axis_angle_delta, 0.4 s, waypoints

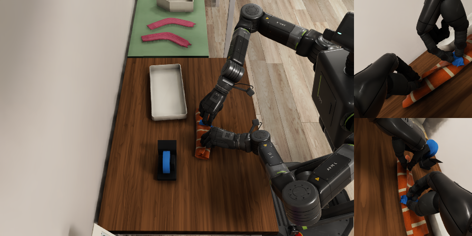R 518 -63 39, 17 0 -99, 64 76 11, 3, tips 15 38 124, 24 56 125, 6 56 125, -10 41 66, -22 39 59. L 548 43 35, 58 -21 -79, -74 27 -61, 0, tips 18 -39 125, 25 -50 126, 8 -48 126, -10 -43 56, -22 -42 51. Base. Camera 683 863 1078, -2 -68 -74, -100 5 -1

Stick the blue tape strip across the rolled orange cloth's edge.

right gripper: 0.3; thumb: 0.0 0.0 0.0; index: 0.0 0.1 0.0; middle: 0.0 0.0 0.0; ring: 0.0 0.0 0.0; little: 0.0 0.0 0.0
left position: 0.0 0.0 0.0; thumb: 0.0 -2.6 -1.1; index: -0.5 1.2 -0.5; middle: -0.3 1.2 -0.7; ring: 0.0 0.0 0.0; little: 0.0 0.0 0.0
base: 0.0 0.0 0.0
